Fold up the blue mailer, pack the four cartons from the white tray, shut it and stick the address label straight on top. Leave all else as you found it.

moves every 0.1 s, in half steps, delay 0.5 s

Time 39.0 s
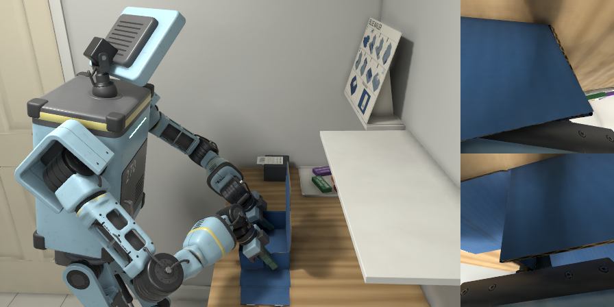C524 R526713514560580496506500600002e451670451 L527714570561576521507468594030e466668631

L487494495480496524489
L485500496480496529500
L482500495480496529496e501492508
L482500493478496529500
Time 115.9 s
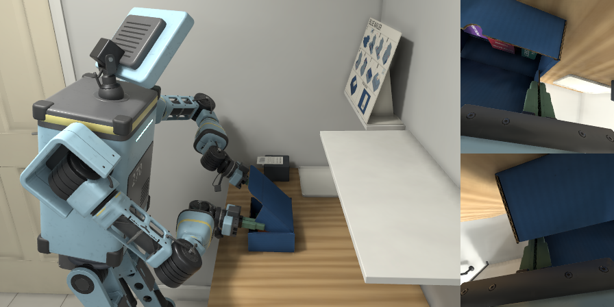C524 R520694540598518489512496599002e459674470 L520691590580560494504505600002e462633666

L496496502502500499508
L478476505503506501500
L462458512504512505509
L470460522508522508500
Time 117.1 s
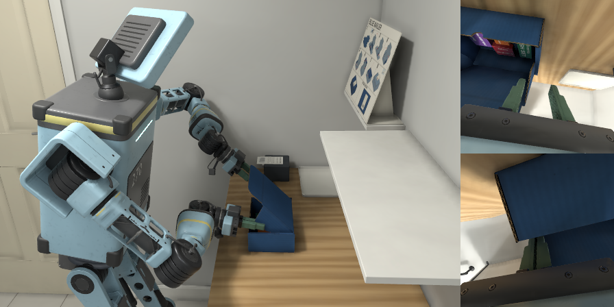C524 R520694540598518489512495599002e459674470 L515682597570569481528497596050e447621677

L517474504512536512509e518480492
L520472496513536514500e532478488
L520472491515536513509e542480482
L521474489514536511500e544482481
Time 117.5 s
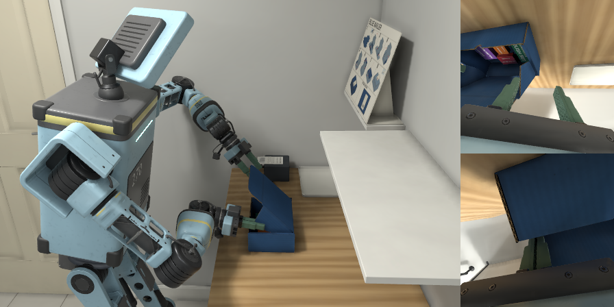C524 R520694540598518489512495599002e459674470 L516678603558576471553493585068e440616680

L524470490512536512508
L522472490513536514500
L523468488512536512507
L520474480512536512500
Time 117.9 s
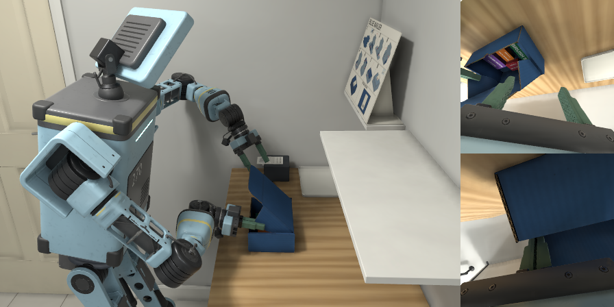C524 R520694540598518489512496599002e459674470 L520672603541584465574491567086e446612678

L516478471512536512504
L510486454514536511500
L505490437514536511500
L499498418512534512500e571480427
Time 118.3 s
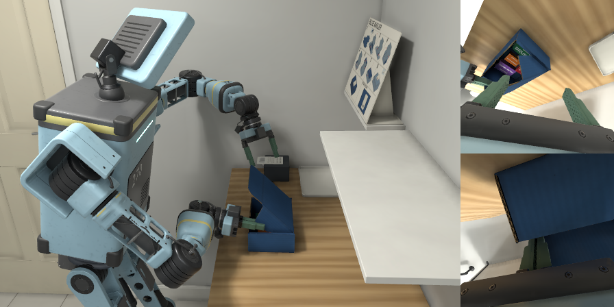C524 R520694540598518489512496599002e459674470 L525666601524591465589494544102e457608673

L494504407512534512500
L494508407511530510500
L493516414508522508500
L491526434504512505500
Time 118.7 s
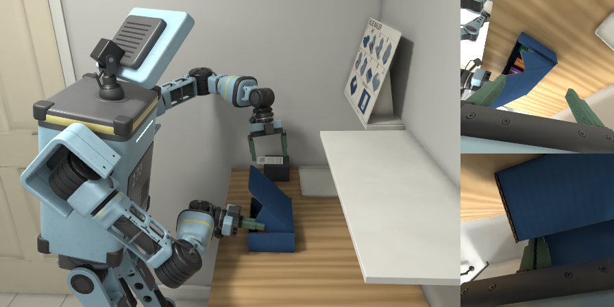C524 R520694540598518489512496599002e459674470 L528662594506595470598500518107e470604662

L489536455502504505500
R501500502 L484544479501500508500e511514480
L478552494500500511500e507520490
L483558501501500513500e506528493
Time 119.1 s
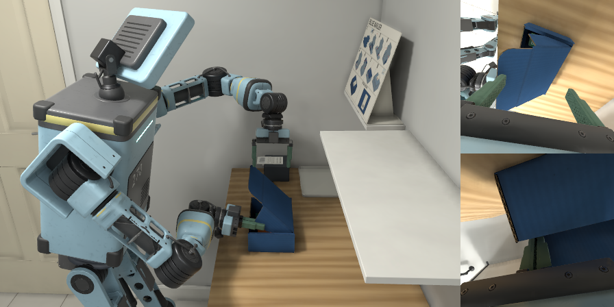C524 R520694540598518489512495599002e459674470 L527663574491597478600508495107e484603645

L489568500501500513500e508536488
L504566500500498511500e510536483
L515562500500498509492e509536476
L522556499500498509500e510534474
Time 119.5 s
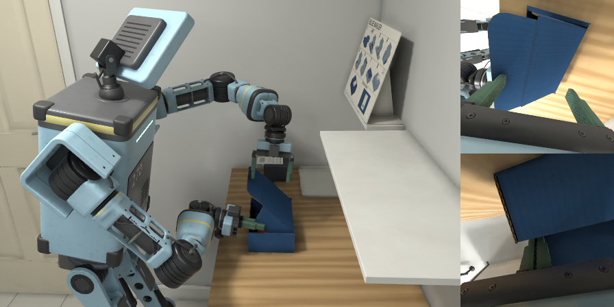C524 R520694540598517489512495599002e459674470 L524670566485597481599513492107e487606639

L522542499500500504500
R498500501 L513532501501500502500
hold
hold
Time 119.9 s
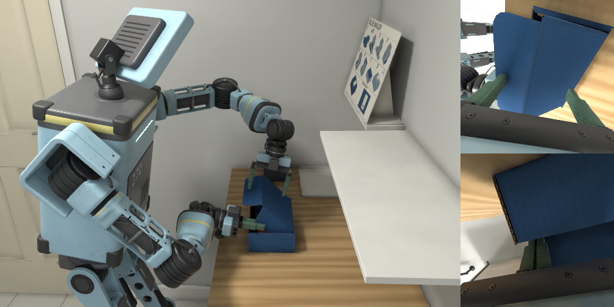C524 R520694540598517489512495599002e459674470 L522683566474595482597524492105e490613635

hold
R498498501500500500510 L503504501500498500492
L505504502
R500500500 L503504501501500502500
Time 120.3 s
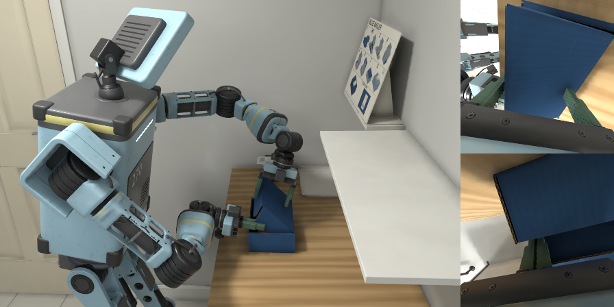C524 R520694540598518489512495599002e459674470 L526689566470594482595529492100e491617631

R500502500502502499500 L501504502
R492500501
R477496503500500500500
R451490508e492508501
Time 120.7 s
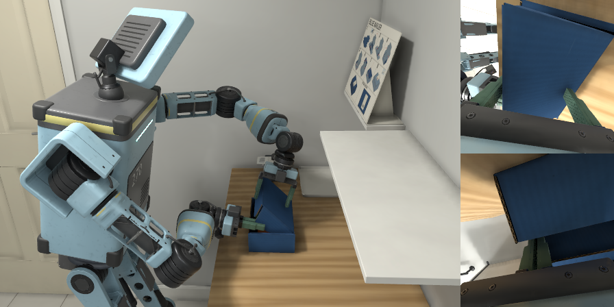C524 R520694540598518488512496599012e459674470 L526689566470594482595529492093e491617631

R426486511 L501506502499500498500
R414484514e456534510 L499510503499500492500
R420486511e437548510 L496516502497498484500
R452490506e453534508 L495518502497498479500
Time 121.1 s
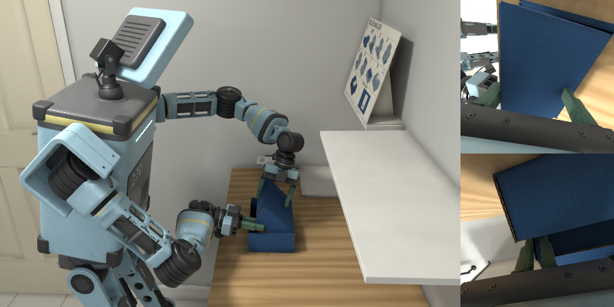C524 R518694540598517488513495599012e458675470 L526689566470594482595529492092e491617630

R486496502 L495520504499500478500
L495524504500500474500
R503502501 L495530504499498468500
L493530505497498469500
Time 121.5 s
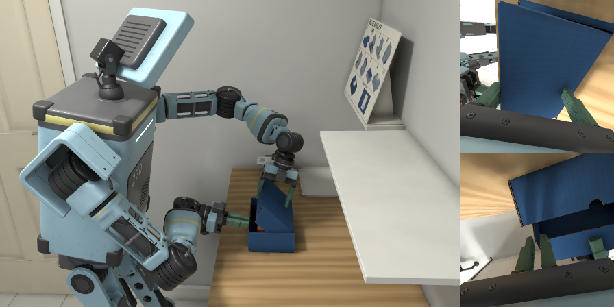C524 R503691542598518488513495599012e450681472 L526690566473595482596525492092e490617633

L493526505498500475503
L495518504499500487500
L495512504501498497511
L491512504501498506500
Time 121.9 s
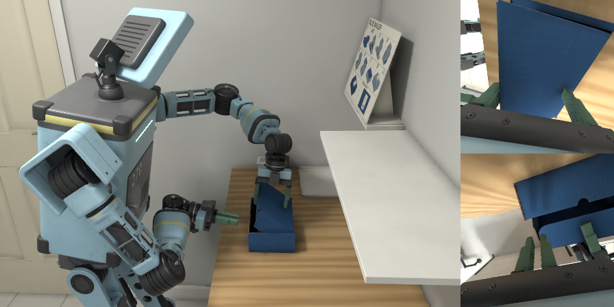C524 R499690543598518488513495599012e448683472 L525694566492598480599506491092e488616639

L486512504500500509500e501500497
L486512504501500508500
hold
hold
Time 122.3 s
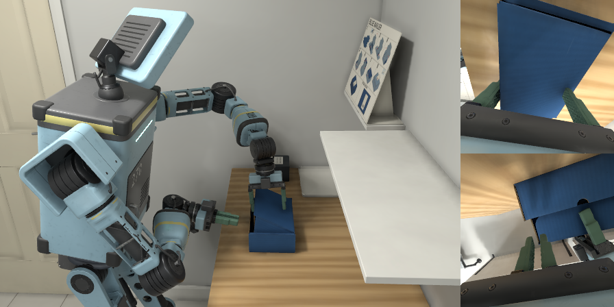C524 R499690543598518488513495599012e448683472 L523697566508597478599490491103e486616642

hold
L489508500500500511500
L487506499500498515500
L487506499502498519500
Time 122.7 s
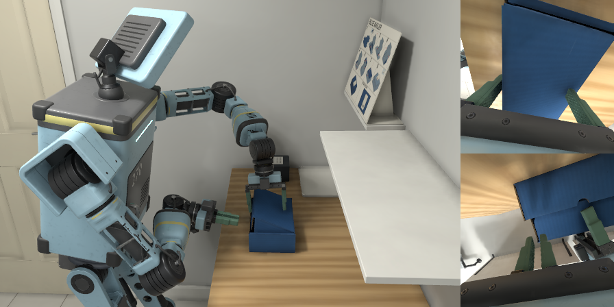C524 R499690543598518488513495599012e448683472 L522698566506598479599492492107e486615642

L489506500502500519500
hold
L494508501500500509503
L494508501501500506500
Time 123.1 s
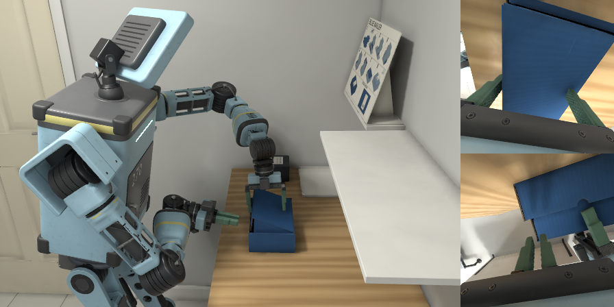C524 R499690543598518488513495599012e448683472 L522698566503598479600495492107e486616642

hold
hold
hold
L484492507499500492493
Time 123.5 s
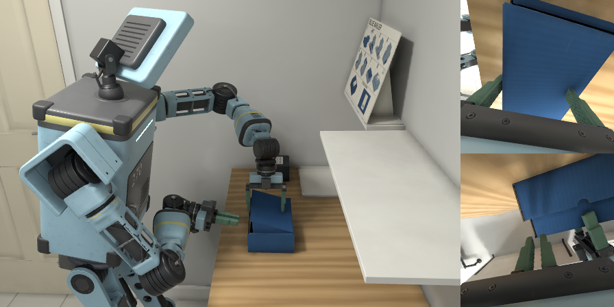C524 R499690543598518488513495599012e448683472 L521697566496598479600502492110e487616640

L469476509499500483474
L456464509498500486500
L448466505499500494476
L450482505501500502500
L458498503501500506490e492492512
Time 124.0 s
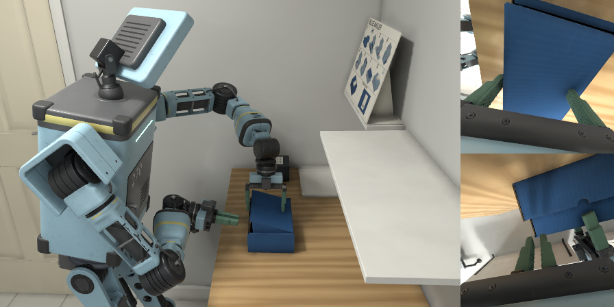C524 R499690543598518488513495599012e448683472 L520697566497598480600502493109e486616642

L472528501500500511500e502508499
L487550501501500513500e507524490
L495556502501500513500e507530486
L498544501500500509500e506522489
